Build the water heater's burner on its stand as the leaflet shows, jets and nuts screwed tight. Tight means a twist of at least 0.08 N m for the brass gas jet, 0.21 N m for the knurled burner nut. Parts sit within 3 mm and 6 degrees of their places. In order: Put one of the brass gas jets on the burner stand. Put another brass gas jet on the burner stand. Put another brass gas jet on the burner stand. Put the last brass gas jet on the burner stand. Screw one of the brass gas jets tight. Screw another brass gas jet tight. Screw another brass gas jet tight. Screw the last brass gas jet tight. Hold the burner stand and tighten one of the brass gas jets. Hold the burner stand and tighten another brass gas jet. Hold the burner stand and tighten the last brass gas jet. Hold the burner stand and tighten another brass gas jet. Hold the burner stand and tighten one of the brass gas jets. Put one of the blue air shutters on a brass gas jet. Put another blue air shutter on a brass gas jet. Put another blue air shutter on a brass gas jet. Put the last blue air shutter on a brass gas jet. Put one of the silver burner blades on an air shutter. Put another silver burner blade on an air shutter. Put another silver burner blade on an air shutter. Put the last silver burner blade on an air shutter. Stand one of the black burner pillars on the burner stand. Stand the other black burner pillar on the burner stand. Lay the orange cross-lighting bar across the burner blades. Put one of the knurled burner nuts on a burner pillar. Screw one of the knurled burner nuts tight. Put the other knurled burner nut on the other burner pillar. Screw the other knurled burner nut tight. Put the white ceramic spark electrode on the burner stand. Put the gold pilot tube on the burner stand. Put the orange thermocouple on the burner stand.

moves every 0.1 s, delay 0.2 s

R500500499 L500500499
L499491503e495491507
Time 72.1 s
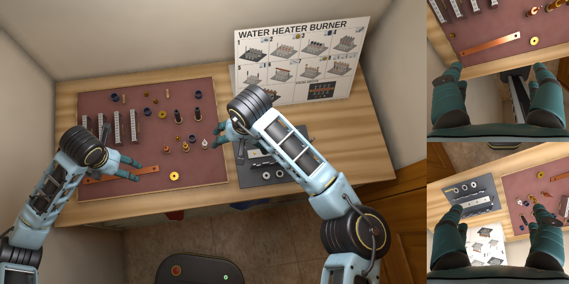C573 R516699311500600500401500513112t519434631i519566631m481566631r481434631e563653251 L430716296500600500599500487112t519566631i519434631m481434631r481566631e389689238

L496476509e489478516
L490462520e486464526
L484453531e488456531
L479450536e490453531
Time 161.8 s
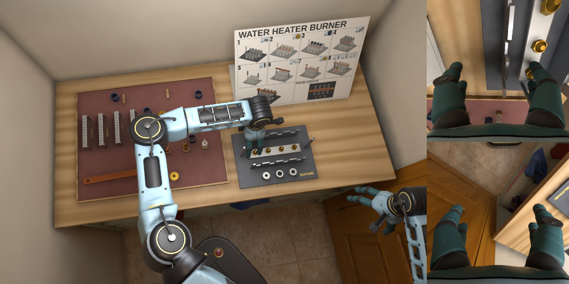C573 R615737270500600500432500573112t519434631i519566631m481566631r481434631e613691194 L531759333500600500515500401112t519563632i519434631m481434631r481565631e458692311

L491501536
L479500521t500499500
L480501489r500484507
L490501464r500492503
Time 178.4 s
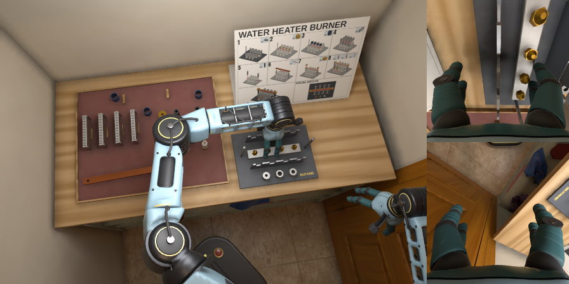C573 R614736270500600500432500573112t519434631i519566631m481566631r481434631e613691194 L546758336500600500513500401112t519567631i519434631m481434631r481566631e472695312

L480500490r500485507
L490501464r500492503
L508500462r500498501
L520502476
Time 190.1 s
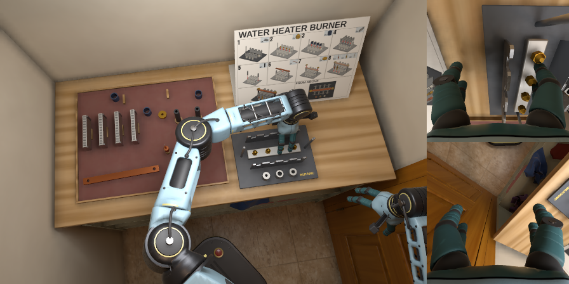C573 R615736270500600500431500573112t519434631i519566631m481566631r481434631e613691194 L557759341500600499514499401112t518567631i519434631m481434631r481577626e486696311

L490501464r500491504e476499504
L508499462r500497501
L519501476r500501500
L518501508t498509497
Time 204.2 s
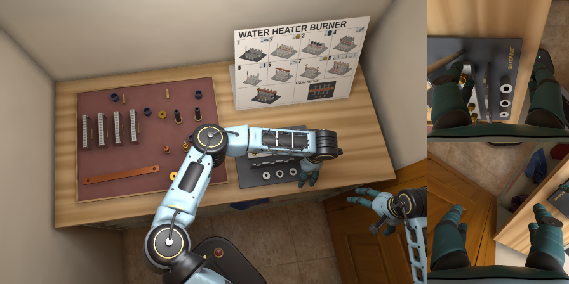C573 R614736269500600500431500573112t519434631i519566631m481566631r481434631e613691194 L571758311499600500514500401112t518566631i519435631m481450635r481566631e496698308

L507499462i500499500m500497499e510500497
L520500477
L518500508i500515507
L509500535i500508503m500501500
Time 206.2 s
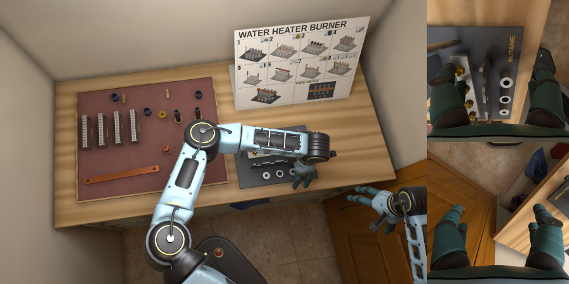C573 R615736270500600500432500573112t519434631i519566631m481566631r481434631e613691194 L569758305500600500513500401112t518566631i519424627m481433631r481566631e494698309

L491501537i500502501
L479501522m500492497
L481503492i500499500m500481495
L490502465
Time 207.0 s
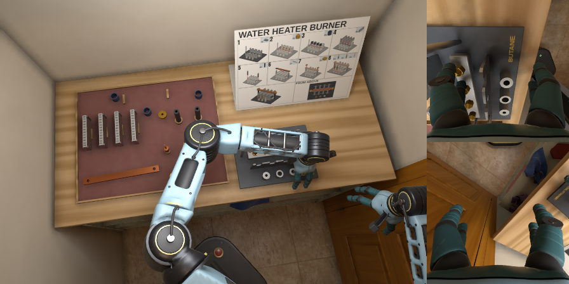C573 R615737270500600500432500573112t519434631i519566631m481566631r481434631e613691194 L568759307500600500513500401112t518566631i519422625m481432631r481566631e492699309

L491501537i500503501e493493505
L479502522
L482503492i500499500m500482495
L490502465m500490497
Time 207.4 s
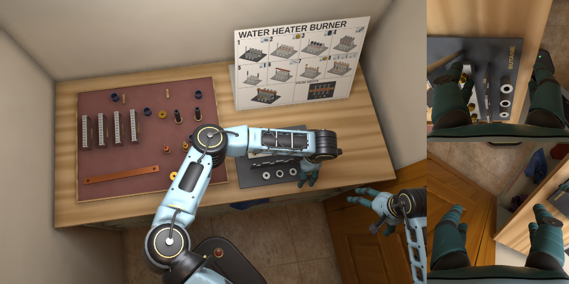C573 R614736269500600500431500573112t519434631i519566631m481566631r481434631e613691194 L570758312500600500515500401112t518566631i519435632m481446635r481566631e494698309

L507499462m500497499
L520500477i500504501m500501500
L518501508i500514506
L509501535i500507503
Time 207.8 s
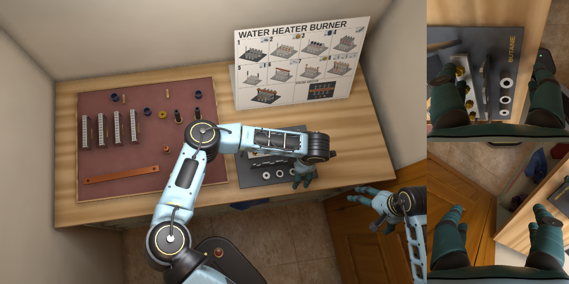C573 R615736270500600500432500573112t519434631i519566631m481566631r481434631e613691194 L569759305500600500513500401112t518566631i519424627m481433631r481566631e494699309

L491501536i500502501
L479501522m500492497
L481503492m500481495
L490502465
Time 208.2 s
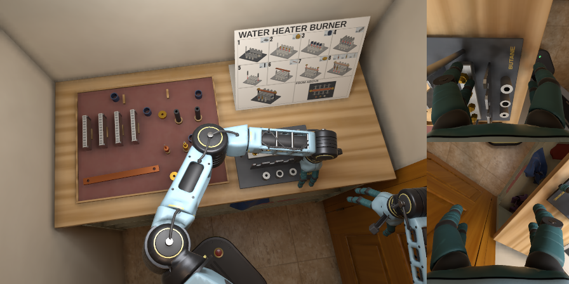C573 R614736269500600500431500573112t519434631i519566631m481566631r481434631e613691194 L570758312500600500515500401112t518566631i519435631m481448635r481566631e494698308

L507500461m500497499e511502496
L520499477e524500492
L518500509i500514506e521496494
L510500535i500507503m500501500
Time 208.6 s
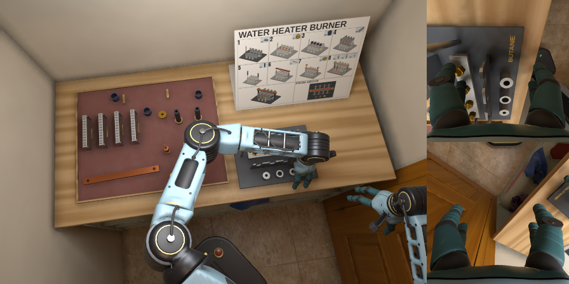C573 R615737270500600500432500573112t519434631i519566631m481566631r481434631e613691194 L568759307500600500513500401112t518566631i519422625m481432631r481566631e492699309

L496501534i500502501
L489502521m500492497
L491504509m500481495
L494503501m500482494
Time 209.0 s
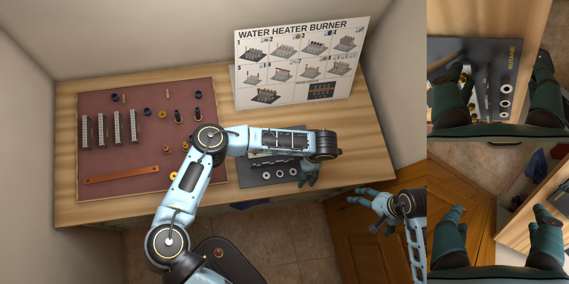C573 R614736269500600500431500573112t519434631i519566631m481566631r481434631e613691194 L571758312499600500515500401112t518566631i519434631m481450635r481566631e495698308

Lm500495498
Lm500501500
L499500499
hold
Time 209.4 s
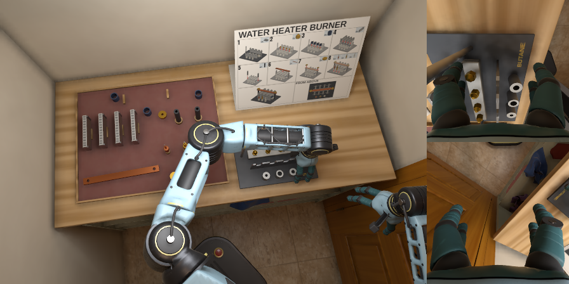C573 R615736270500600500432500573112t519434631i519566631m481566631r481434631e613691194 L569759313500600500514500401112t518566631i519434631m481431630r481566631e493698309

hold
L494500502
L489501501
L490501483
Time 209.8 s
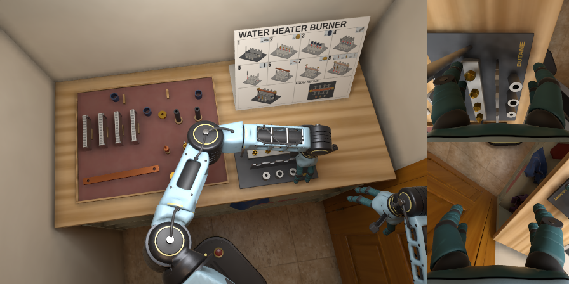C573 R615737270500600500432500573112t519434631i519566631m481566631r481434631e613691194 L569759313500600500513500401112t518566631i519434631m481433631r481566631e493698309

L497501464
L512500463
L522500478
L519501509i500515507
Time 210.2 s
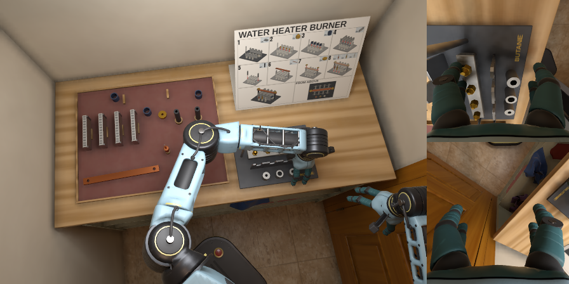C573 R615737270500600500432500573112t519434631i519566631m481566631r481434631e613691194 L568759308500600500513500401112t518566631i519424627m481433631r481566631e492699309

L509500535i500507503
L490501537i500502501e492494505
L479502523
L481504493m500480495
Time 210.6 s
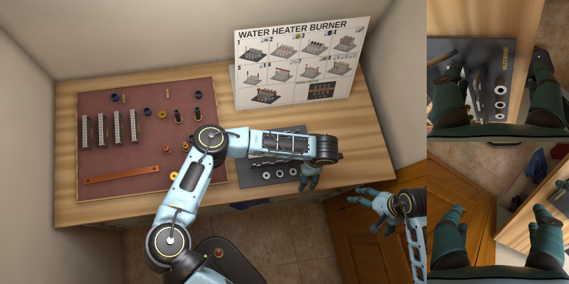C573 R614736269500600500431500573112t519434631i519566631m481566631r481434631e613691194 L572758310499600500514500401112t518566631i519435632m481448635r481566631e496698308

L490502465m500487496
L507500461m500496498
L520499477i500503501
L518501509i500513506m500502501
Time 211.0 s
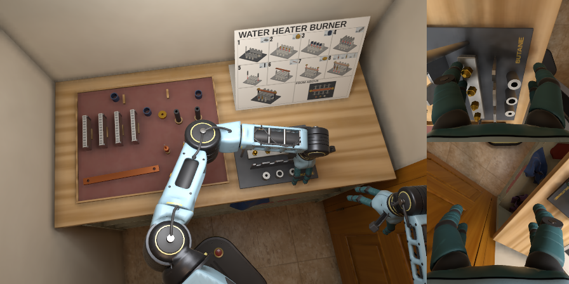C573 R615737271500600500432500573112t519434631i519566631m481566631r481434631e613691194 L568759309500600500513500401112t518566631i519426628m481432631r481566631e492699309

L509500536i500506502
L491501537i500502501
L479502522m500492497
L482504492i500499500m500481494e480499507
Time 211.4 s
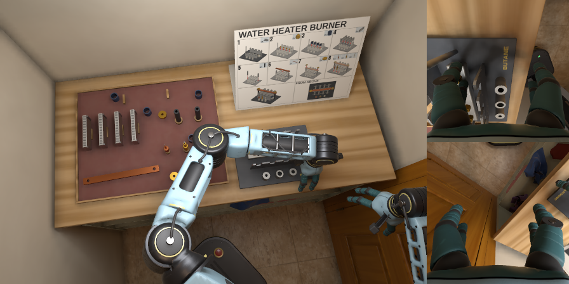C573 R614736270500600500431500573112t519434631i519566631m481566631r481434631e613691194 L572758310499600500515500401112t518566631i519435631m481448635r481566631e496698308

L491502465m500486494
L507499461m500491496
L520500477i500503501m500498499
L518501509i500512505m500503501
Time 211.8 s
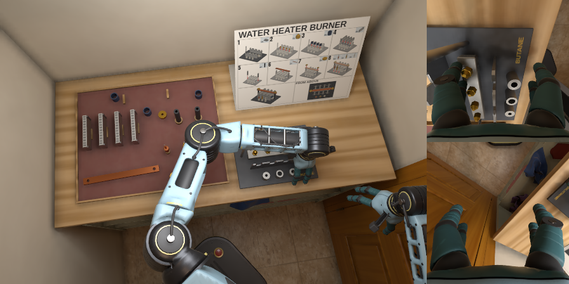C573 R615737271500600500432500573112t519434631i519566631m481566631r481434631e613691194 L568759310500600500514500401112t518566631i519431630m481433631r481566631e491698309

L509500536i500506502m500504502
L490501537i500502501
L480503523
L482505492m500483495
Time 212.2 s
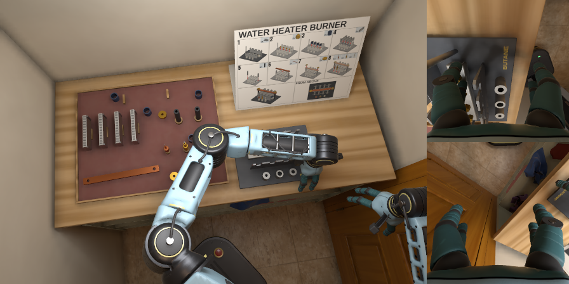C573 R614736269500600500431500573112t519434631i519566631m481566631r481434631e613691194 L572758310499600500515500401112t518566631i519434631m481445634r481566631e496698308

L491502464m500492497e491500503
L507499461e510500497
L520499477i500503501m500501500
L518501509i500512505
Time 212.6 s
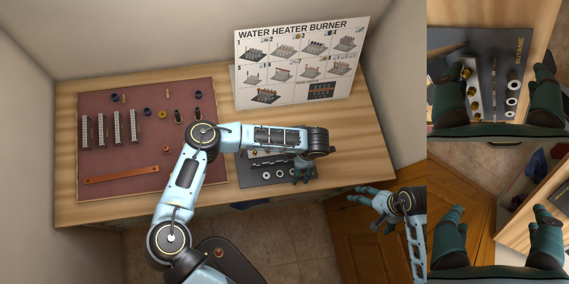C573 R615737270500600500432500573112t519434631i519566631m481566631r481434631e613691194 L568759308501600501513500401112t518566631i519426628m481432631r481566631e492698309

L508501535i500505502
L490501537
L478501523
L480504494m500478494
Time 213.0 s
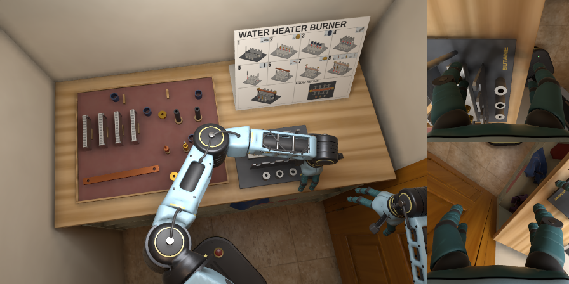C573 R615736270500600500431500573112t519434631i519566631m481566631r481434631e613691194 L573759308499600500514500401112t518566631i519434631m481442634r481566631e497698308

L490503466m500484495
L508500462m500494498
L520499477i500503501m500499500
L518500508i500513506m500502501
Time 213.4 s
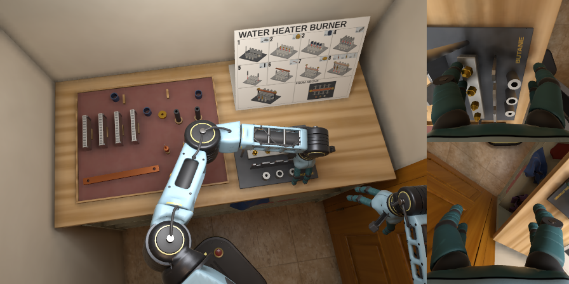C573 R615737271500600500431500573112t519434631i519566631m481566631r481434631e613691194 L568759309500600500513500401112t518566631i519426627m481432630r481566631e492699309

L508500535i500506503m500503501
L490501537i500502501
L480503523m500493497e480496508
L482504492m500482495
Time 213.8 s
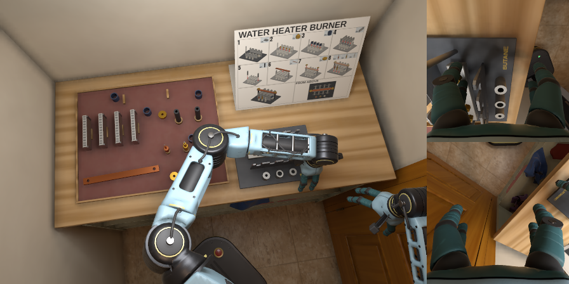C573 R614736270500600500431500573112t519434631i519566631m481566631r481434631e613691194 L572759308499600500514500401112t518566631i519434631m481441634r481566631e496699307

L491502465m500486495
L507500461m500491497
L520500477i500503501m500498499
L518500509i500512505m500503501
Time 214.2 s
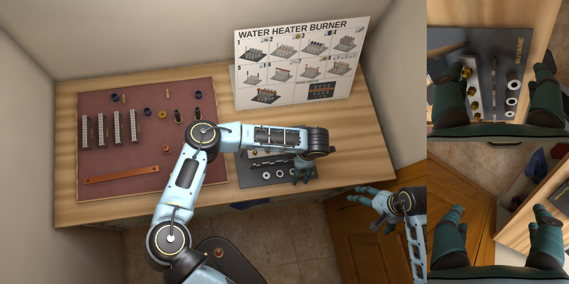C573 R615737270500600500432500573112t519434631i519566631m481566631r481434631e613691194 L568759309500600500513500401112t518566631i519426628m481431630r481566631e492699309

L509500536i500505502m500505502
L490500537
L480503523
L482504492m500482494
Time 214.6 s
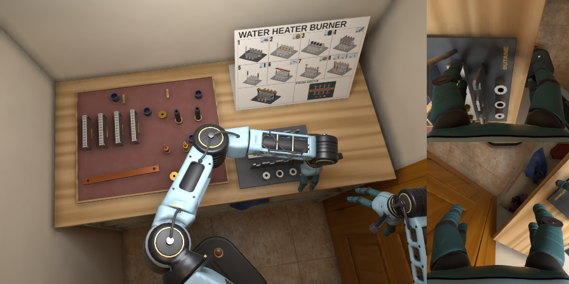C573 R614736270500600500431500573112t519434631i519566631m481566631r481434631e613691194 L572759308499600500514500401112t518566631i519434631m481440633r481566631e497699307

L490502465i500499500m500486495e491501503
L507500461m500491496
L520500477i500503501m500498499
L518500509i500512505m500503501
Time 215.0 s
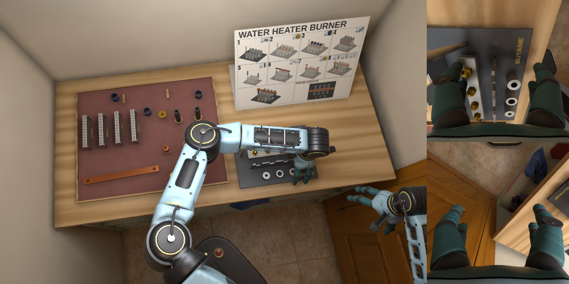C573 R615737271500600500432500573112t519434631i519566631m481566631r481434631e613691194 L568759310500600500514500401112t518566631i519431630m481433631r481566631e491699309

L510500535i500506502
L496501534i500502501m500503502
L490503521m500493498
L491504509m500482495
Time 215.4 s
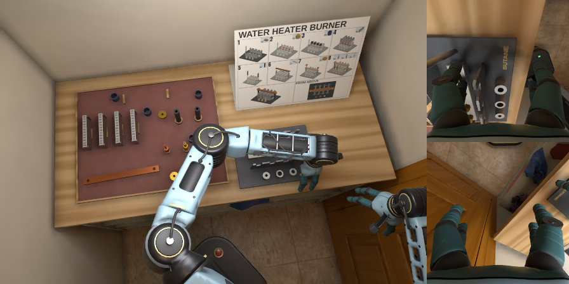C573 R614736269500600500431500573112t519434631i519566631m481566631r481434631e613691194 L572758310499600500515500401112t518566631i519434631m481446634r481566631e496698308

Lm500477493
Lm500484493
L497500498m500490495
Lm500501500
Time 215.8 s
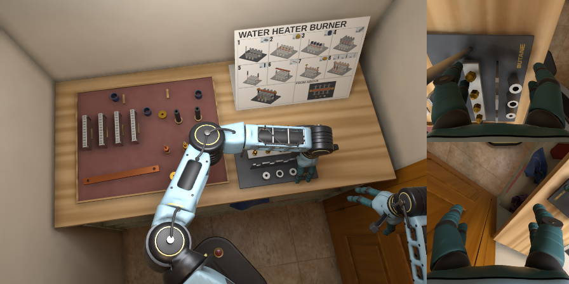C573 R615737270500600500432500573112t519434631i519566631m481566631r481434631e613691194 L570759314500600500514500401112t518566631i519434631m481432631r481566631e494698309

Lm500506503
L500496500t500488500i500512500m500518503r500488500
L499489499m500516502
L499478499500501500500t500490499i500510499m500513500r500489499
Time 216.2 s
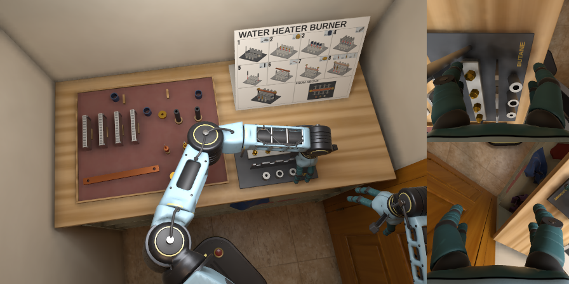C573 R615736270500600500432500573112t519434631i519566631m481566631r481434631e613691194 L569759313500600500513500401112t518566631i519435631m481431630r481565631e493698309

L499468500500502501500t500490499i500509499m500511499r500490499
L499459502500505501500t500489500i500510500m500511500r500489500
L498454504500510502500t500488500i500511500m500512500r500488500e504477504
L498454505500515503500t500488500i500512500m500512500r500488500
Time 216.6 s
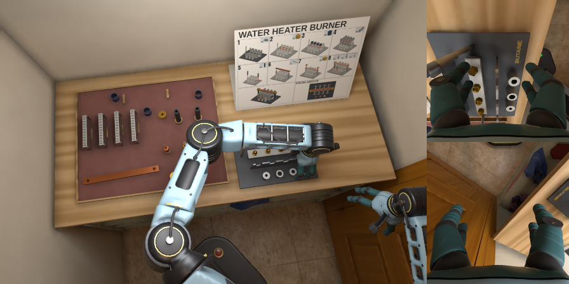C573 R615736270500600500431500573112t519434631i519566631m481566631r481434631e613691194 L569753313500600500513500401088t518552631i519448631m481448631r481552631e493696309

L497458507500521505500t500488500i500511500m500512500r500488500
L497465509500524505500t500488500i500511500m500512500r500488500
L497473510501527506500t500488500i500512500m500512500r500488500
L497480510501527505500t500488500i500512500m500512500r500488500
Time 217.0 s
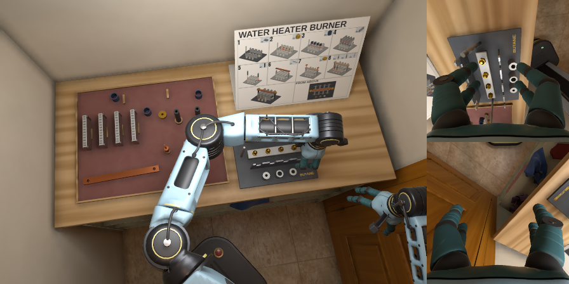C573 R615736270500600500432500573112t519434631i519566631m481566631r481434631e613691194 L569739315497600500498500400059t518536631i519461631m481461631r481538631e494689310

L497486509502528505500t500492500i500512500m500512500r500488500
L497490509502527505500t500495500i500508500m500505500r500495500
L498493509503527505500t500497500i500506500m500505500r500495500
L498495509503527505500t500497499i500505499m500505499r500495499
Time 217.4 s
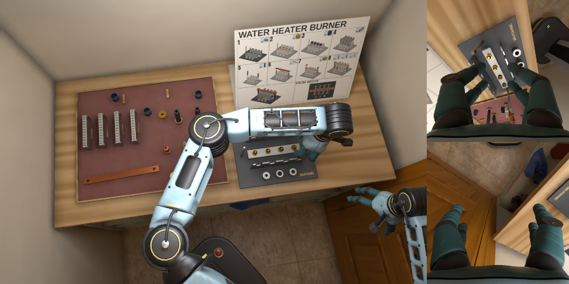C573 R615736270500600500431500573112t519434631i519566631m481566631r481434631e613691194 L568730319491600503465500406029t518521631i519476631m481477631r481522631e497684310

L498497509504527505500t500490497i500514495m500515495r500485495
L498499508504528504500t500497500i500505499m500505499r500495499
L498501508504528504500t500502501i500498501m500498501r500503501
L499502507504528503500i500495502
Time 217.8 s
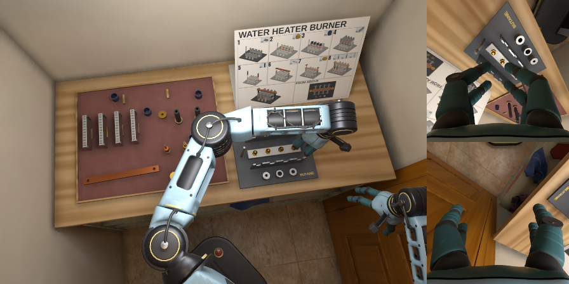C573 R615736270500600500431500573112t519434631i519566631m481566631r481434631e613691194 L567729322488599510438500422012t518514630i519486629m481486629r481513629e498683310

L499504507504527503500e497494502
Re499503501 L499506507505527503500e495496502
L499508507505527503500
L499512506505527502500
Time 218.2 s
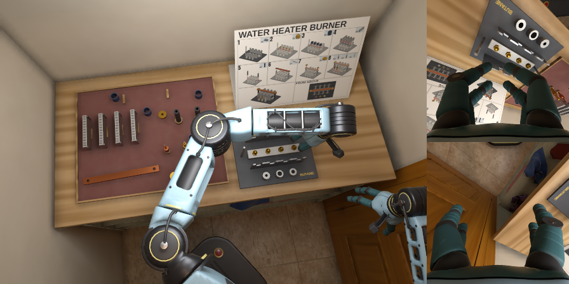C573 R615737270500600500432500573112t519434631i519566631m481566631r481434631e613691194 L567729325488598517419500442019t518518631i519482631m481482631r481518631e497682310

L498517506505527502500
L498524505505526501500
L498532505505525501500
L499536504504521500500
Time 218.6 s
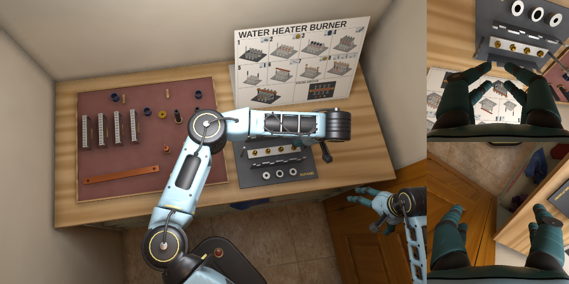C573 R615737270500600500431500573112t519434631i519566631m481566631r481434631e613692194 L567733328492596526404500473020t518518631i519482631m481482631r481519631e494683311

L499538502503516500500
L499535501502510500500
L499531500
L499523500
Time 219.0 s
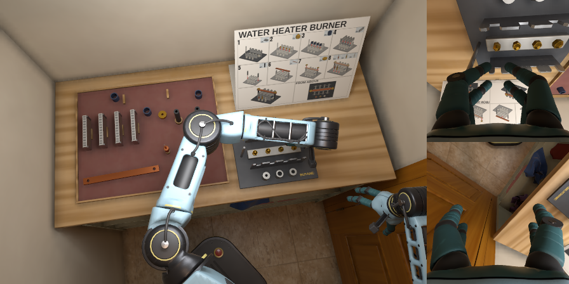C573 R615736270500600500431500573112t519434631i519566631m481566631r481434631e613692194 L567745329498595531400500495020t518518631i519482631m481482631r481519631e491688312

L499514499
hold
hold
hold
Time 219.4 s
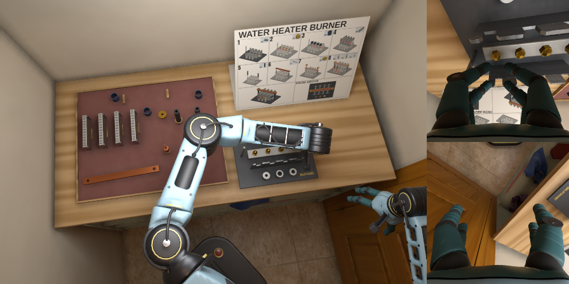C573 R615736270500600500432500573112t519434631i519566631m481566631r481434631e613692194 L567752329499595532400500498020t518518631i519482631m481482631r481519631e491690311

hold
L500507500500498500500
L499513500501494499500
L499517499502488500500e508505496
L498515498504484500500e509503496
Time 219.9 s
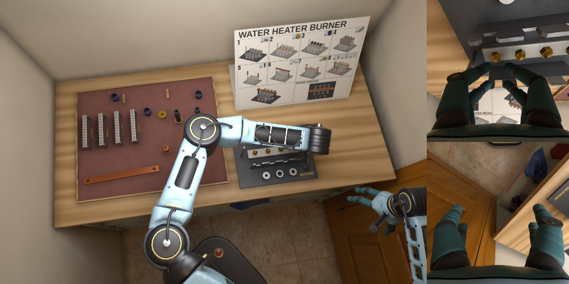C573 R615736270500600500431500573112t519434631i519566631m481566631r481434631e613692194 L567752329499595532400500498020t518518631i519482631m481482631r481519631e491690311

L498511498504487500500
L498508498t500495500i500504500m500505500r500495500
Li500500501
L499504500t500495500m500505500r500495500
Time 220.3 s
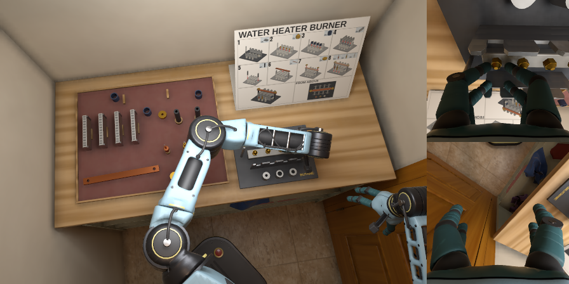C573 R615737270500600500432500573112t519434631i519566631m481566631r481434631e613692194 L566757329494594535402500482020t518518631i519482631m481482631r481519631e494692310

Lt500495500m500505500r500495500
Lt500495500m500505500r500495500
Lt500495500m500505500r500495500
Lt501500500m500505500r500495500
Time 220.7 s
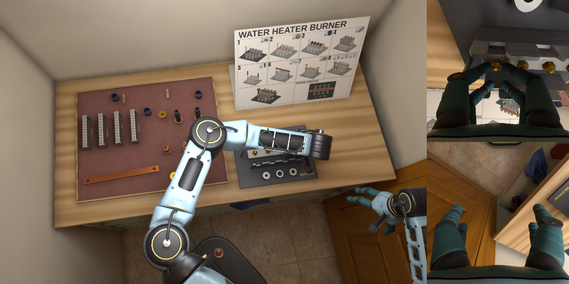C573 R615736270500600500431500573112t519434631i519566631m481566631r481434631e613692194 L566757329494593535402501481014t518513631i519482631m481487631r481513631e494692310

Lm500505500r500495500
Lm500504500r500495500
Lt500488495i500518493m500515492r500485492
Lt500477488i500533482m500530479r500471479
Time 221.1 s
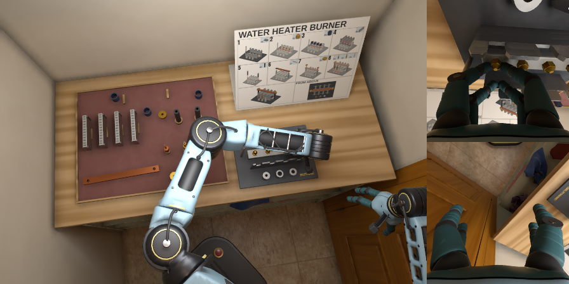C573 R615736270500600500431500573112t519434631i519566631m481566631r481434631e613692194 L566757329494593535402501481013t518511631i519482631m481493631r481507631e494692310

Lt500470481i500543470m500538467r500462467
hold
L500504500499505500500i500541471
L500504500497509500500
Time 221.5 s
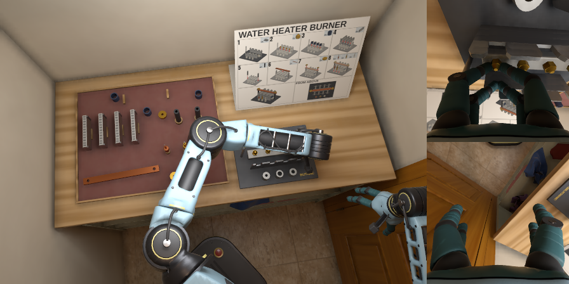C573 R614736270500600500431500573112t519434631i519566631m481566631r481434631e613692194 L566757329494593535402501481008t518509630i519484630m481495630r481505630e494692310

L501504500496514500500
L501504500496515501500
L501504501496516501500
L501504500496516501500
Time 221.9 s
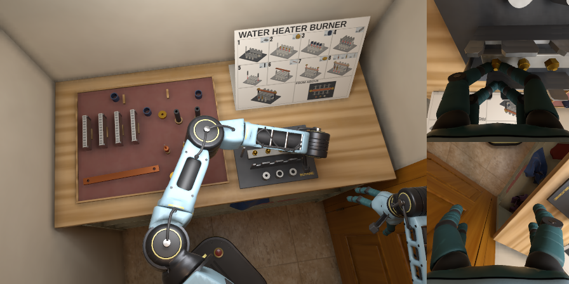C573 R614736270500600500431500573112t519434631i519566631m481566631r481434631e613692194 L566757330499595532400501493008t519509630i519484630m481495630r481505630e492692311

L502504500496516501500
L502504500497515501500t500479488i500533481m500530478r500471478
L501504500498512500500t500492496i500512495m500511494r500489494
L500504499499507500500t500501500i500499500m500499500r500501500
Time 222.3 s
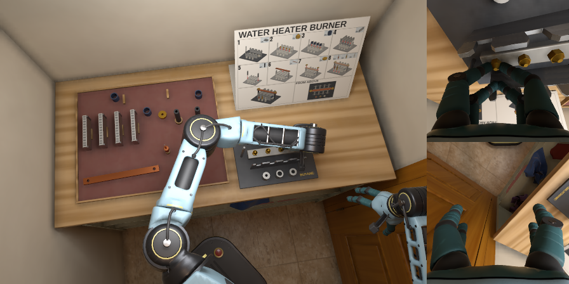C573 R614736270500600500431500573112t519434631i519566631m481566631r481434631e613692194 L567758330503596528400500510008t519509630i519484630m481495630r481505630e490692311

Lt499503500i500497500m500497500r500503500
Lt499505500i500495500m500495500r500505500
Lt499508501i500492500m500490500r500512500
Lt499509501i500491501r500514500
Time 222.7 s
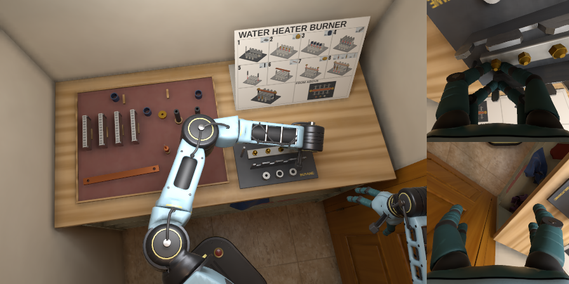C573 R615736270500600500432500573112t519434631i519566631m481566631r481434631e613692194 L567758330505596527401501515013t519512629i519482630m481492630r481508630e490692311

L499503500t500510502i500490502m500492501r500514501
L500502500501499500500t500510502i500491502m500491501r500514502
L499501500503492500500i500492502m500490501r500515503
L497501499506483500500t500503502i500501501m500493501r500508503
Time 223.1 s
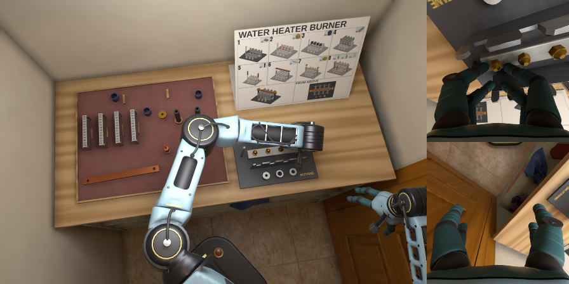C573 R614736270500600500431500573112t519434631i519566631m481566631r481434631e613692194 L567758330505596526401501515023t518517630i519477630m481488630r481513628e490692311

L496501498508475501500t500499501i500504500m500496500r500505502
L495502498508473501500i500505500
L496503498506479501500i500504499m500504499r500499500
Lt501496499i500509498m500509498r500492498
